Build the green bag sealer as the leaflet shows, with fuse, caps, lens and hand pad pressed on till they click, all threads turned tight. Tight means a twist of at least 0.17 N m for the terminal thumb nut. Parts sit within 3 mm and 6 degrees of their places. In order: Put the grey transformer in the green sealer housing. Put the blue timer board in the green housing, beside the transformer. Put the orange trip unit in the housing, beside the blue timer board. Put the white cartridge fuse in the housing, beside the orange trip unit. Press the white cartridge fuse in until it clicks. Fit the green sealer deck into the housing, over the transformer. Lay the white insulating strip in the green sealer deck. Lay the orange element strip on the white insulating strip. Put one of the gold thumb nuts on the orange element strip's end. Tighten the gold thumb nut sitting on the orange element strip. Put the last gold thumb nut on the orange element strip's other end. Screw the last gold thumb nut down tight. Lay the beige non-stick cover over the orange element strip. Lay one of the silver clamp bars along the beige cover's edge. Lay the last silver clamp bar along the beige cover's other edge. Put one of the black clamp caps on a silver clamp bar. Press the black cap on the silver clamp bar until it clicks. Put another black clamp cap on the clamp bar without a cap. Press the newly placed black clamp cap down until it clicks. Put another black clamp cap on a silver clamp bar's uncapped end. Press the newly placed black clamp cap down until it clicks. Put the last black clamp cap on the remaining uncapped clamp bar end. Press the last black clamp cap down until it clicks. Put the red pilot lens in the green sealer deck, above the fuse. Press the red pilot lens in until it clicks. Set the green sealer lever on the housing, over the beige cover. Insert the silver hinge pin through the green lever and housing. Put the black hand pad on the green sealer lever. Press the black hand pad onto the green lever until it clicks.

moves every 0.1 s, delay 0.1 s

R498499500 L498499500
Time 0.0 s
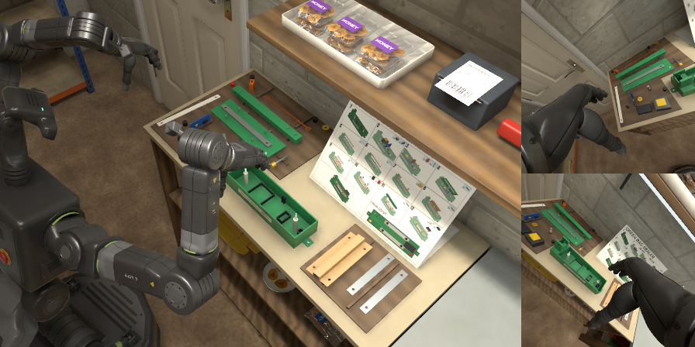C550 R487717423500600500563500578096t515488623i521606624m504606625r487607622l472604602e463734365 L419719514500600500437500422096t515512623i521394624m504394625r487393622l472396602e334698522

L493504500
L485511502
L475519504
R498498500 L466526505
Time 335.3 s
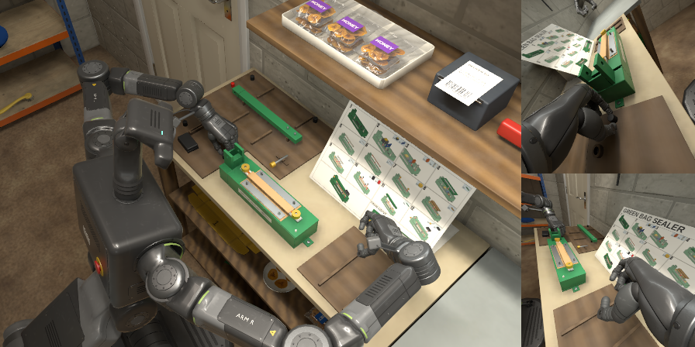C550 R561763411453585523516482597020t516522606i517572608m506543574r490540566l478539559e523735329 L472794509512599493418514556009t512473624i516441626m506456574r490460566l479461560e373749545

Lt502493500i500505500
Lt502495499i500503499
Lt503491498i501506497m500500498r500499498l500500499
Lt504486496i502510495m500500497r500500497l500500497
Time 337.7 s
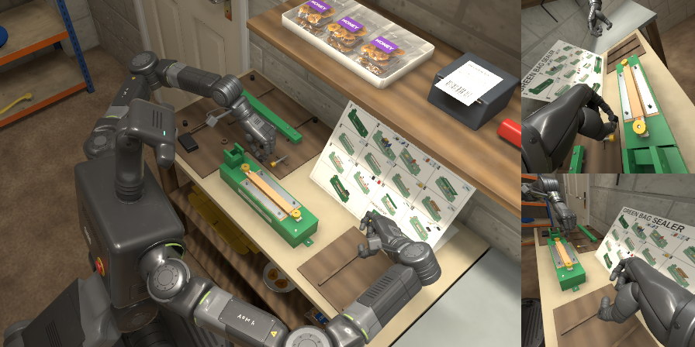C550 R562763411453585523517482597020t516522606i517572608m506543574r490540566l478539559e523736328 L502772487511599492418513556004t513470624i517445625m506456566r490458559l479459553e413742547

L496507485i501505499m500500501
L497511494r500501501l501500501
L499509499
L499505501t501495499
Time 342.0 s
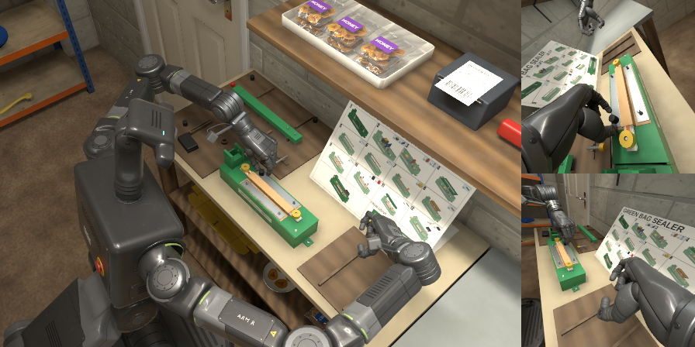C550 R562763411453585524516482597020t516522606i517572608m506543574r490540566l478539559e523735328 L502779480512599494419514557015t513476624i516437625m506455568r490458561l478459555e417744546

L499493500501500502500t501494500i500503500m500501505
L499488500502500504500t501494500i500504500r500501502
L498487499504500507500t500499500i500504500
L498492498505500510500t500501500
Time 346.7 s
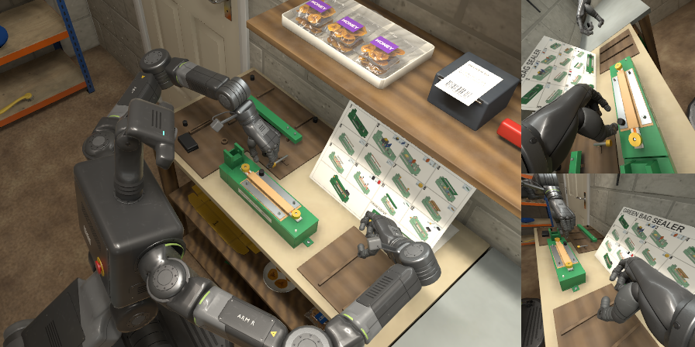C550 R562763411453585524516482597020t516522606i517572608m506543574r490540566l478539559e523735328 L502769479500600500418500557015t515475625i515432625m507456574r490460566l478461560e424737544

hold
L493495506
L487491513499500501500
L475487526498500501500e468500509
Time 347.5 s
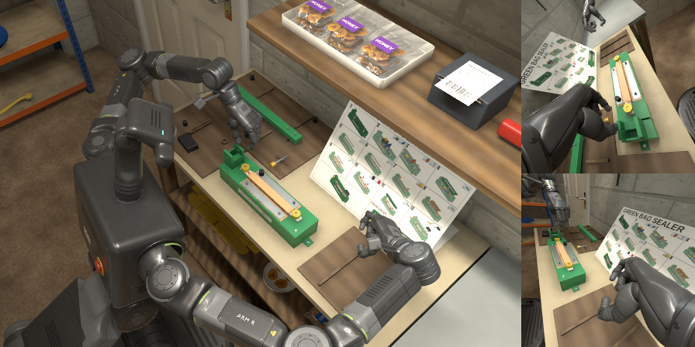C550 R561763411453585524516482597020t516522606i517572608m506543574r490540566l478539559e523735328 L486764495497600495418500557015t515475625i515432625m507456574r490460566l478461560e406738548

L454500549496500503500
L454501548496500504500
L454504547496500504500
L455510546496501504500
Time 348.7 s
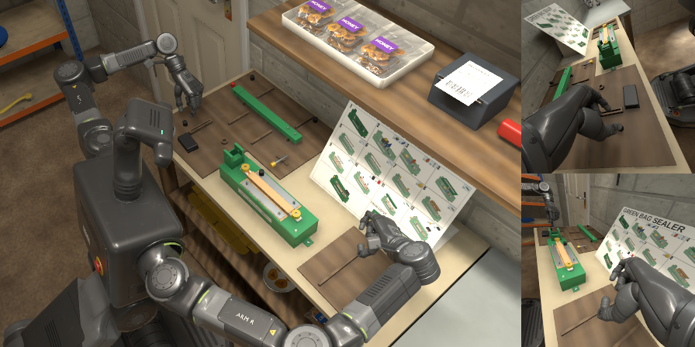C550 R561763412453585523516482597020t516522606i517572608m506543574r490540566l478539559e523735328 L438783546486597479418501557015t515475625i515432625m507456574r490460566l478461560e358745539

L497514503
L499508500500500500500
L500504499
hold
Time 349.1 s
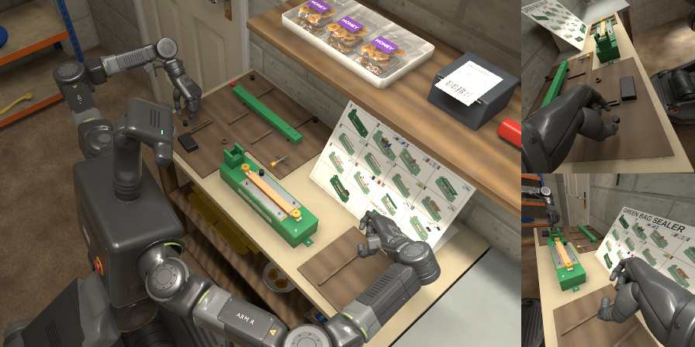C550 R561763411453585523516482597020t516522606i517572608m506543574r490540566l478539559e523735328 L437788547485597479418500557015t515475625i515432625m507456574r490460566l478461560e358745539

hold
hold
hold
hold
L500498499
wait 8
L499507498
L500514497
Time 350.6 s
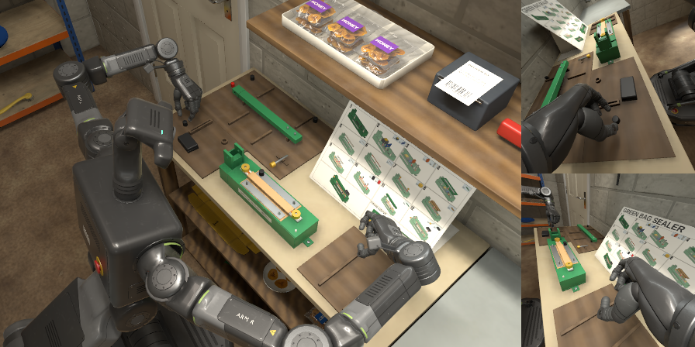C550 R561763411453585523516482597020t516522606i517572608m506543574r490540566l478539559e523735328 L437788547486597479418500557015t515475625i515432625m507456574r490460566l478461560e358745539

L500517497
L500514498
L499508499
hold
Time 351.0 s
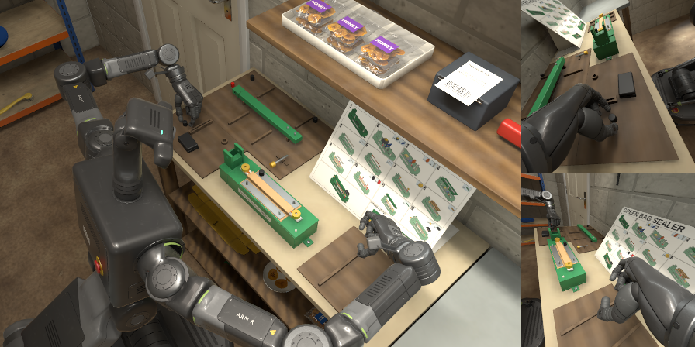C550 R561763411453585523516482597020t516522606i517572608m506543574r490540566l478539559e523735328 L437794547485597479418500557015t515475625i515432625m507456574r490460566l478461560e358745539

L499501499
Lt500496500i500501501
Lt500494500i500504501
Li500505500
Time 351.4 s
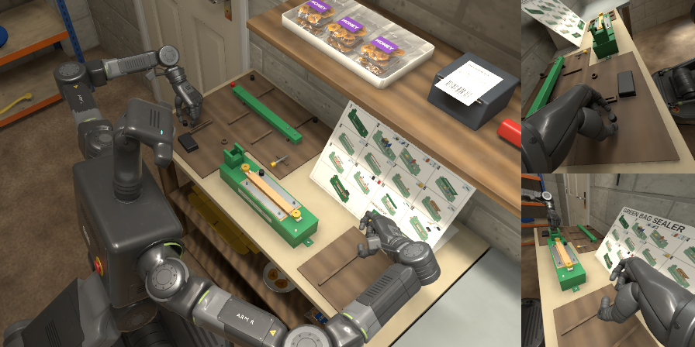C550 R561763411453585523516482597020t516522606i517572608m506543574r490540566l478539559e523735328 L437795547486597479418500557015t515474625i515432626m507456574r490460566l478461560e358745539

Lt500493499i501507499
Lt500492499i501507500
Lt500492499
Li500505500
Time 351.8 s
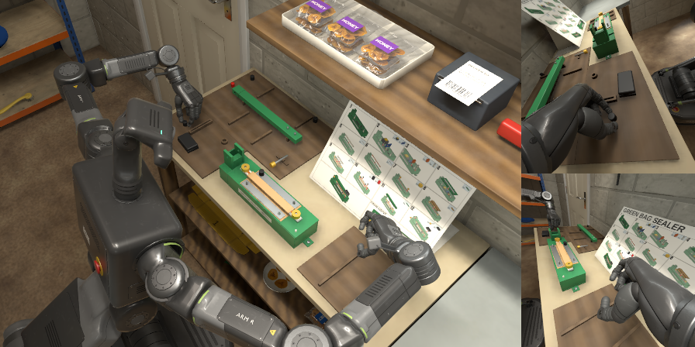C550 R561763412453585523516482597020t516522606i517572608m506543574r490540566l478539559e523735329 L437795547485597479418500557008t515471625i516440626m507456574r490460566l478461560e358745539

Lt499493499i500506500
Lt499496499i500504500
Lt500492498i501505498m500500499
Lt501488496i502509496m500500497r500500497l501499498
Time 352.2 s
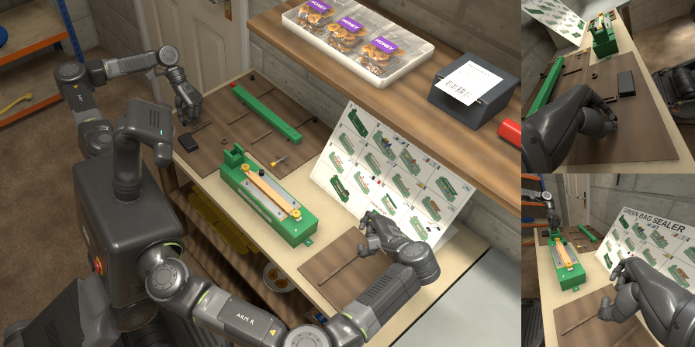C550 R561763411453585523516482597020t516522606i517572608m506543574r490540566l478539559e523735329 L437795547485597479418500557005t515470625i516443627m507456574r490460566l478461560e358745539

Lt501485495i502511495
Lm500500497r500500497l501500497
Lm500500497r500500497l501500498
Lm500500497l500500498
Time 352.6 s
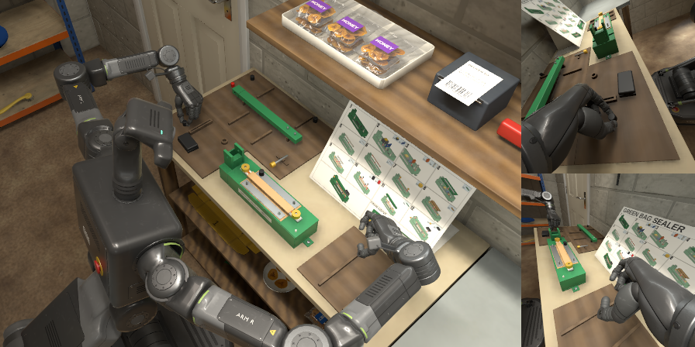C550 R561763411453585523516482597020t516522606i517572608m506543574r490540566l478539559e523735329 L437795547485597479418500557004t516469624i516444625m507456571r490460563l479461557e358745539

Lm500500497r500500497l500500498
hold
Lm500500497r500499497l500499498
L499496498
L499487498m500500497r500499498l500499498
L500476492t501488497i502510497m500500497r500499498l500499498
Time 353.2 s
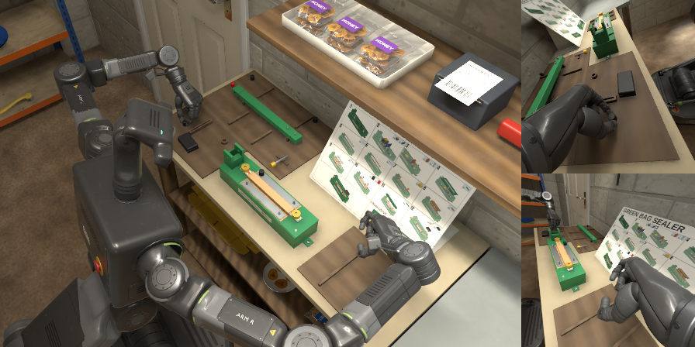C550 R561763411453585523516482597020t516522606i517572608m506543574r490540566l478539559e523735329 L437795546485597479418500557003t515468624i516444625m507456566r490459558l479460554e358745539

L500467481500502500500t500492498i501506498m500499498
R499499499 L502462468500503500500t501493499i501505499m499500500r499499500
L506458457500504500500t500494499m500500502r499500501l501500501
L513462450500505500500i501507498r500500502
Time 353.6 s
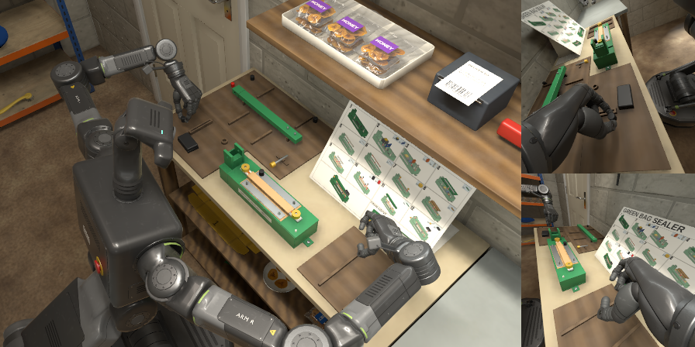C550 R561763411453585523516482597020t516522606i517572608m506543574r490540566l478539559e523735328 L437783540485597479419500559004t515468624i516443626m507455564r490458557l478459552e356744538

L522473446500505500500i501508497m500500502
L530485445499505500500t501492498i501509497
L535493444499505500500t501490498i501509497m500500499r500499499
L537497445499505500500t501489497i501510497l500500499e545503517
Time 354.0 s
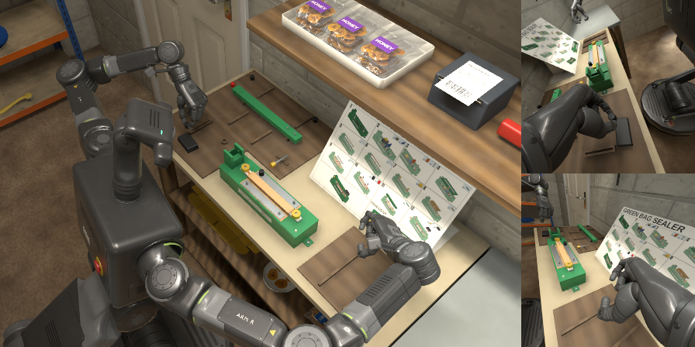C550 R561763411453585523516482597020t516522606i517572608m506543574r490540566l478539559e523735329 L444772522484597481423499563004t515468625i516443626m507456566r490458558l479459553e363745541

L537499445500505499500t502488497i502511496m500500498r499499498
L537499446500504499500t502487496i502513495m500500498
L538499446499504499500l500499499
L540499448499504500500e568500504
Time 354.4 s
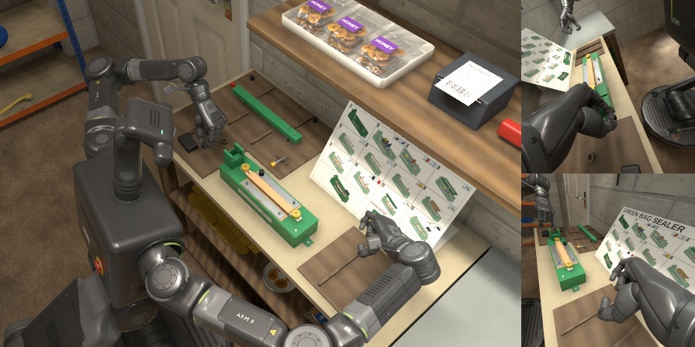C550 R562763412453585523516482597020t516522606i517572608m506543574r490540566l478539559e523735329 L459772500482597482427499569003t515468625i516443626m507455564r490457557l478459552e383746548

L543499450500505500500e571498499
L545499457500504499500e568498493
L545499467500504499500e560498489
L539501479500503499500
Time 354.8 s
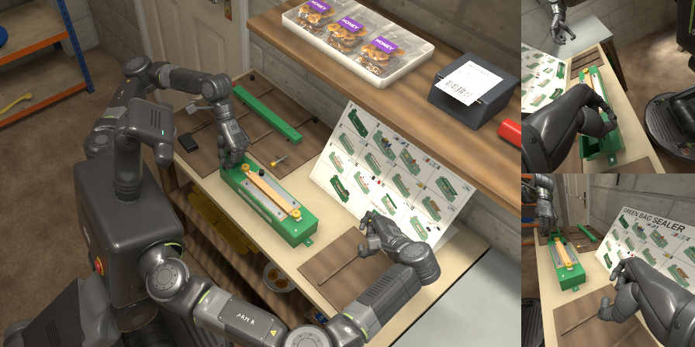C550 R562764411453585523516482597020t516522606i517572608m506543574r490540566l478539559e523735328 L478771477480597483433499574003t516468625i516443626m507455563r490457557l478458551e411746547

L529503487500502499500
L518507494
L507510498t501491497i502509497r500500499
L501510500t501494498i501506498m500500501r501500500l500501500
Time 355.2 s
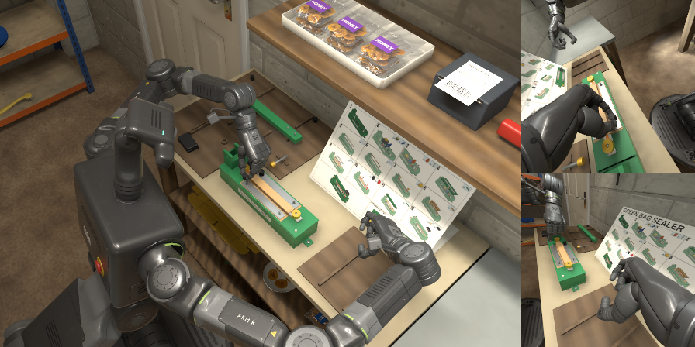C550 R562764411453585524516482597020t516522606i517572608m506543574r490540566l478539559e523735328 L491773470480597484435499576003t516468625i516443626m507455563r490457557l478458551e426746543

L498506501m500500502r500500501l501501501
L498502501r500501502l501501502
Lm500500502r500501502
hold
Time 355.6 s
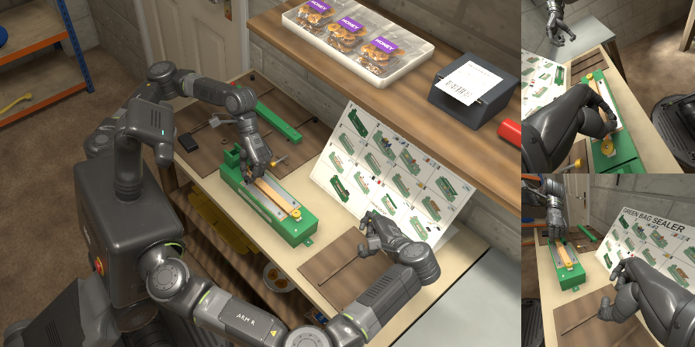C550 R562763411453585524516482597020t516522606i517572608m506543574r490540566l478539559e523735328 L491776470481597484435500576004t516468624i516443626m507455565r490458557l478459552e426748543

hold
hold
hold
L498499501
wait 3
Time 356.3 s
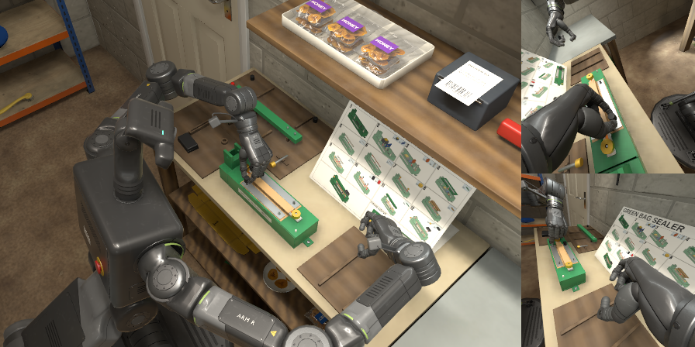C550 R562764411453585524516482597020t516522606i517572608m506543574r490540566l478539559e523735328 L491776470481597484435500576004t516468624i516443626m507455566r490458559l479459553e426748543

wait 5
L499500501
L499502502500501499500
L499503502
L499502502
L499501501
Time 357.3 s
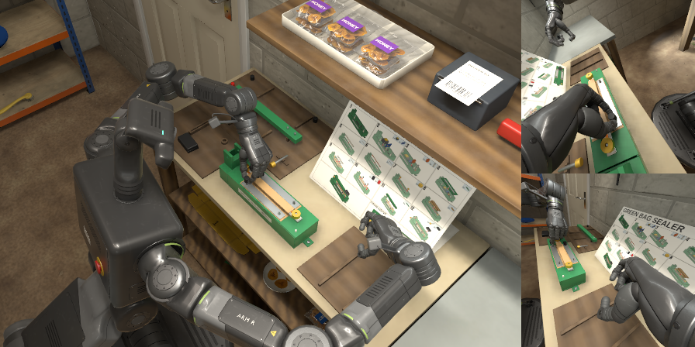C550 R562764411453585524516482597020t516522606i517572608m506543574r490540566l478539559e523735328 L491777471481597484436500576004t516468624i516443626m507455566r490458559l479459553e426748543

L499501500
hold
L499500500
L499500500
L499501500
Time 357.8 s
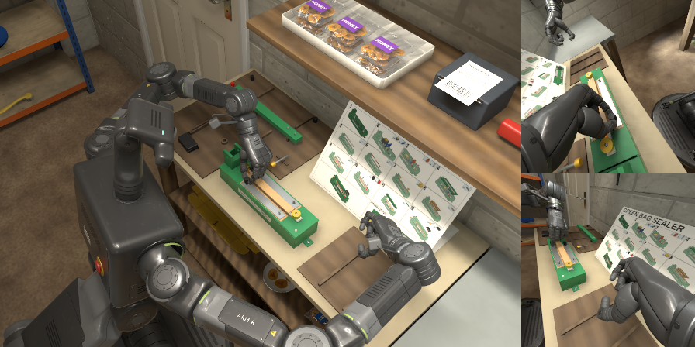C550 R562764411453585524516482597020t516522606i517572608m506543574r490540566l478539559e523735328 L491778471481597484435500576004t516468624i516443626m507455566r490458559l479459553e426749543

L499502500
L498503500
L498503501
L499504501
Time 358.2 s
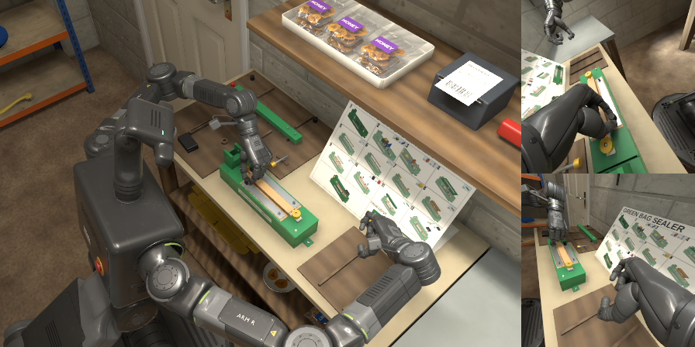C550 R562764411453585524516482597020t516522606i517572608m506543574r490540566l478539559e523735328 L491779471481597484435500576004t516468624i516443626m507455566r490458559l479459553e425749543

L499503500
hold
hold
hold
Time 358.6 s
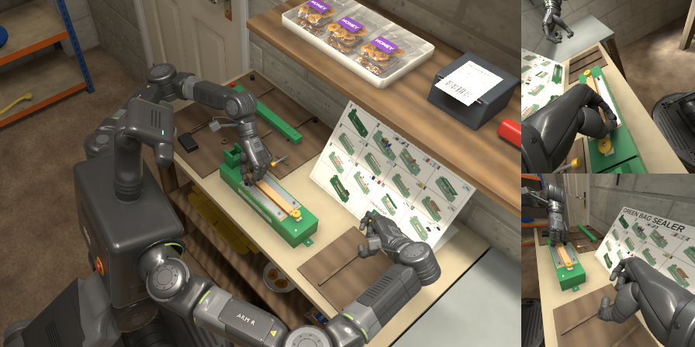C550 R562764411453585524516482597020t516522606i517572608m506543574r490540566l478539559e523735328 L492780471481597484435500576004t516468624i516443626m507455566r490458559l479459553e425750543

Lt500497499i501504499
Lt500499500i500501500
Lt500501500i500499500
Lt500501500i499498500
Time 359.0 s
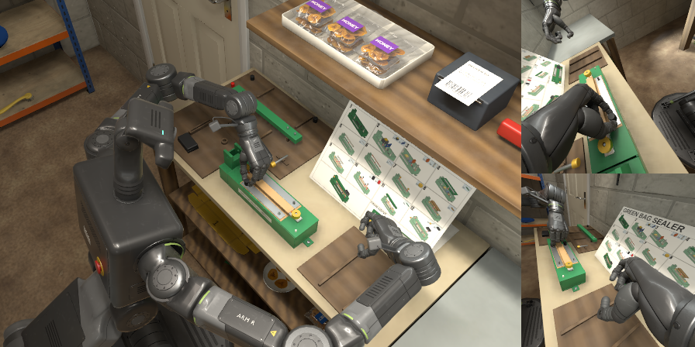C550 R562764411453585524516482597020t516522606i517572608m506543574r490540566l478539559e523735328 L491780471481597484435500576005t516469624i516442626m507455566r490458559l479459553e425750543

Lt500502500i499498500
Lt500503500i499497500
Lt500504500i499493500m500500502r500500502l500500502
Lt500502500m500502504r500500503l500501504
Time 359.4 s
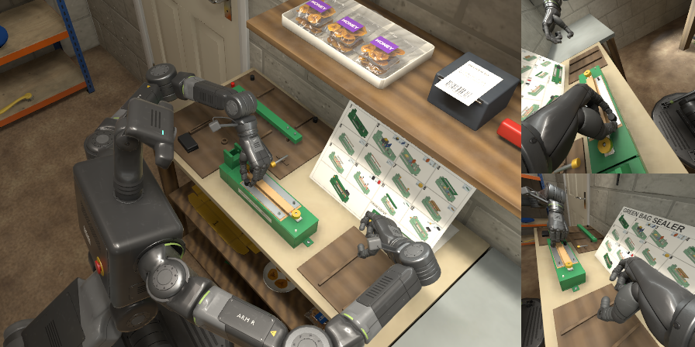C550 R562764411453585524516482597020t516522606i517572608m506543574r490540566l478539559e523735328 L491780471481597484435500576008t515471625i516441626m507455566r490458559l479459553e425750543

Lt500500499m500501504r500500504
Lt500499500m499500505l501502503
L499497501m499500504r500500502l501501503
L498492501501500499500m500500502r500500502l500500502
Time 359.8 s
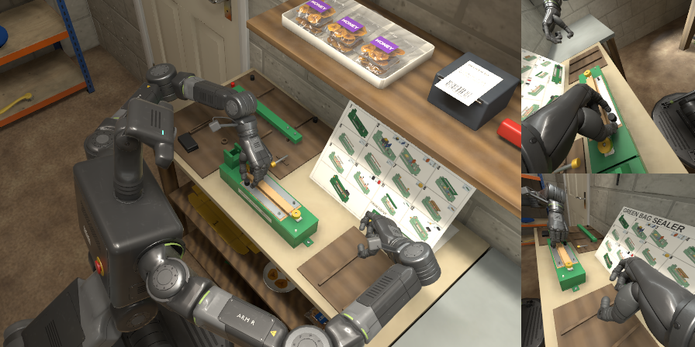C550 R562764411453585524516482597020t516522606i517572608m506543574r490540566l478539559e523735328 L491780471481597484435500576012t515473624i515434626m507457571r490458563l479460557e425750543

L498488500504500496500t500495500i501507500m500500502r500501503l500500502
L496489497509500490500t500494500l500500501
L495492496511500487500i501507500e495485502
L495494497510500487500t500495500i501507500
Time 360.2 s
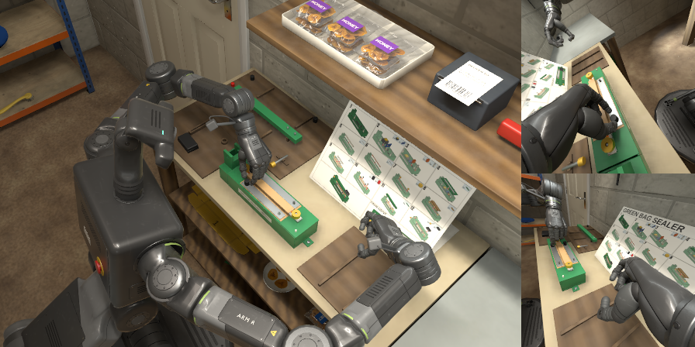C550 R562764411453585524516482597020t516522606i517572608m506543574r490540566l478539559e523735328 L491777471487599490435500576006t515469625i515438626m506457574r490459566l479461560e425747544

L497496499507500491500t500495500i501507500
L498500500t500495500i501507499
L499501500t499495500i500506499
Lt499495500i500503499
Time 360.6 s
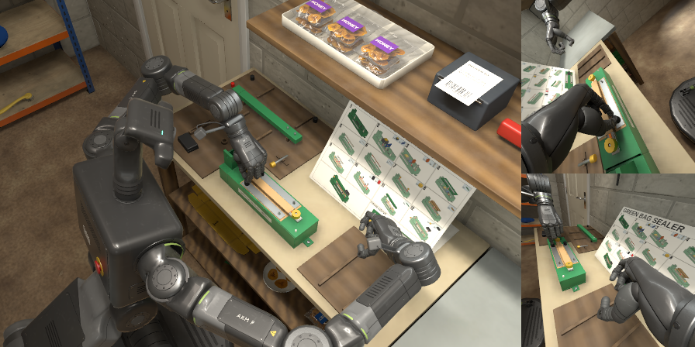C550 R562764411453585524516482597020t516522606i517572608m506543574r490540566l478539559e523735328 L491776470500600500435500576000t516463625i517446626m506457574r490459566l479461560e423744544

Lt500495500
Lt501495498i501506498m500500499l500500499
Lt501495498m500500497r500500497l500500498
Ll501500497
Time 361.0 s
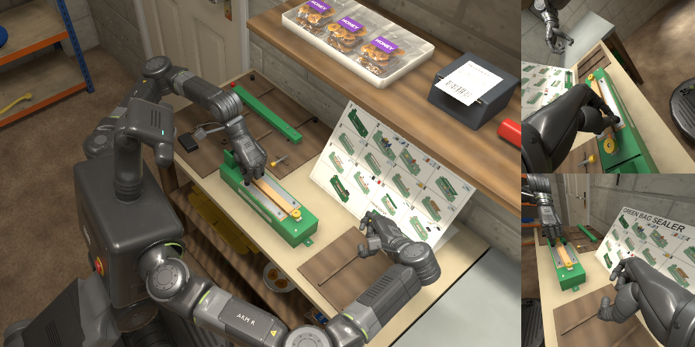C550 R562764411453585524516482597020t516522606i517572608m506543574r490540566l478539559e523735328 L491776470500600500435500576000t515460625i516448626m506457574r490459566l479461560e423744544

L499501500m500500497r500500497
L499504500m500500497r500500497l500499498
L498505500l500499498
L498507500t501491497i502508497
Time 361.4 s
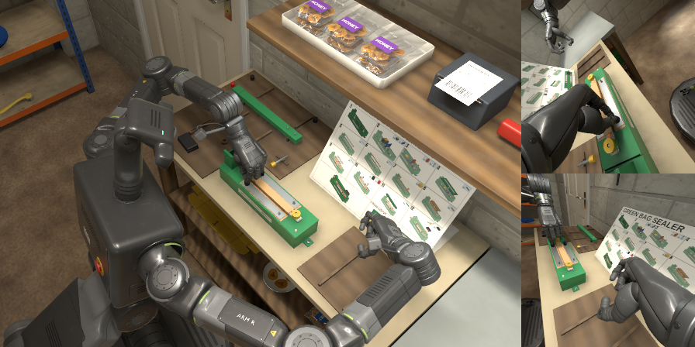C550 R562763411453585524516482597020t516522606i517572608m506543574r490540566l478539559e523735328 L491777470500600500435500576000t515461625i517450625m506456570r490460562l479461557e423744544

L499509501t501490497i502509497m500500498r499499498l500499498
L499511501t501489496i501510496m500500497
L499513501t501488496i501511496r500499498l500499498
L499515500t502487496m500500497r500499497l500499498
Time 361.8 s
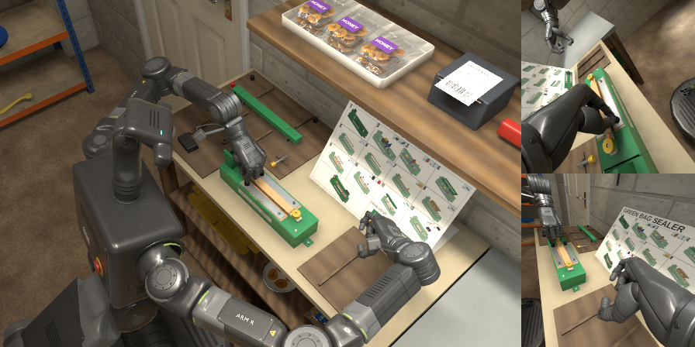C550 R561763411453585524516482597020t516522606i517572608m506543574r490540566l478539559e523735329 L491777470501600500435500576000t515461625i518450625m506456568r490459560l479459554e423744544

L499517501t502487496
L499520501m500499498r500499498l500500498
L500522501m500499498
R501500501 L501500501500500501500r500499499l500500499
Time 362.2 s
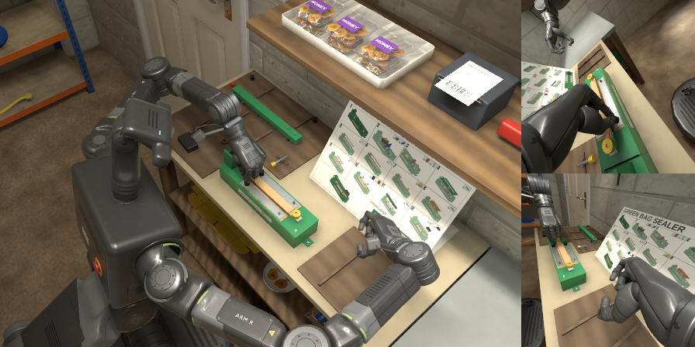C550 R561763411453585524516482597020t516522606i517572608m506543574r490540566l478539559e523735329 L491777470501600500435501576000t514461624i517451625m506456565r490458557l478458552e423745544

L501500501500500500500
Li502511496
Lt501489497i501507497m500500501
Lm500500502r500501501l501500501
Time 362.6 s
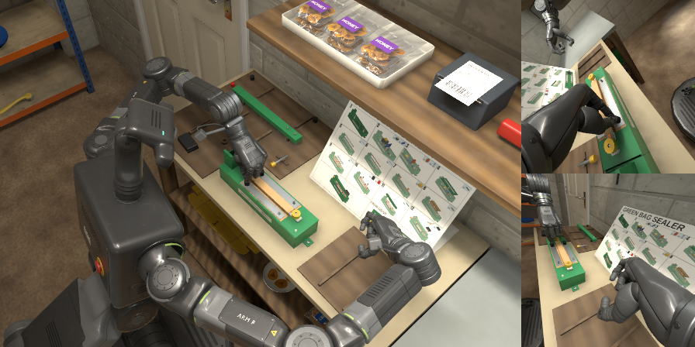C550 R562764411453585523517482597020t516522606i517572608m506543574r490540566l478539559e523735329 L491777470501600500435500576000t515462625i517452625m506455563r490457556l478458551e423745544

Lt501488497i501509497
Lt502487496m501500500
L499503501t501493498i501502499m501500500
L499501501t501494498i501502499m500500501r500500501l500501501
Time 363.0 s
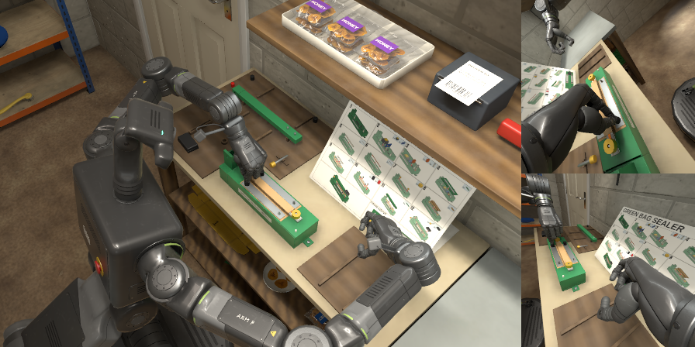C550 R562764411453585524517482597020t516522606i517572608m506543574r490540566l478539559e523735328 L491777470502600500435501576000t514461625i517452625m506455565r490458557l478458552e423745544

L499493500t501501499i500496501m499501503r500501502
L500485500t500510499i498487501m499500506r500501504l501502505
L499478500t500515499i498482500m500500506r500503505l500501504
L498479500t500513500m500500506
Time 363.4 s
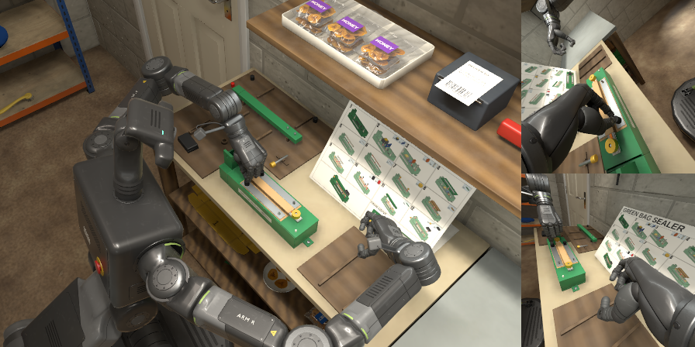C550 R562764411453585524517482597020t516522606i517572608m506543574r490540566l478539559e523735328 L491774470501600500435501576000t515463624i517446626m506456568r490459559l478460554e424744544

L498487500t500507500m500500502r500501503l500500502
Li499497500m500500502r500500502
Ll500500502
Lr500499501l500500502
